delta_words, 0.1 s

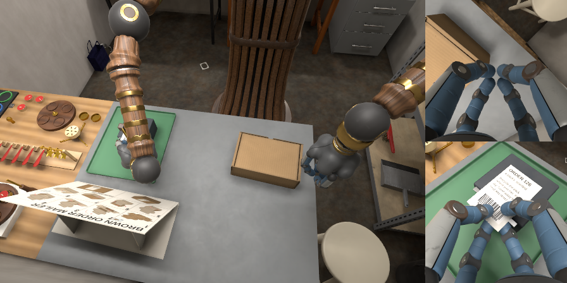R -335 780 448, -44 62 65, 83 56 3, 11, tips 0 -19 179, 24 0 179, 0 11 180, -13 -1 182. L 307 699 283, -1 100 0, 97 0 -26, 12, tips 0 15 179, 15 0 178, 0 -16 179, -16 0 179. Base. Camera 862, -3 86 50, 100 4 0

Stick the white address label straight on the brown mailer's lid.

R away 1 tipaway 0 close 11t500505498i494500497m500494496r510501494 L right 0 open 1t500501500i501500500m500501500r500500500 B500500500
